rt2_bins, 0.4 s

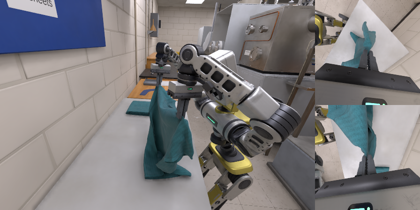R 384 -199 1261, 7 0 -100, 100 0 7, 4. L 381 200 1260, 6 0 -100, 98 20 6, 4. Base. Camera 562 635 1501, -19 -89 -41, -98 19 4

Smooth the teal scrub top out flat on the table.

0 133 127 166 128 93 127 255 133 129 166 128 92 126 253 128 128 128
